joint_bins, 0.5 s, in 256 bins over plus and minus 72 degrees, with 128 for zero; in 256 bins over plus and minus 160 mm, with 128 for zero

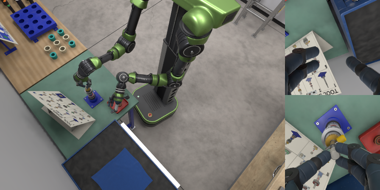R joints -19 20 92 -24 -79 -144, 619 -86 1101, 1 0 -100, -94 33 -1, 5, tips 0 -10 145, 12 12 147, -12 11 146. L joints -27 -5 110 -60 -85 -75, 535 151 1088, 57 9 -82, 22 94 26, 40, tips 0 29 146, 12 -28 147, -12 -28 147. Torso joints 832. Base. Camera 592 595 2257, -23 -33 -92, -86 51 3

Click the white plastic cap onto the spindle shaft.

128 128 127 128 129 128 0 128 131 127 128 125 127 128 125 127 128 128 128 128 128 128 81 128 128 128 128 128 128 128 128 128 128 128 128 128
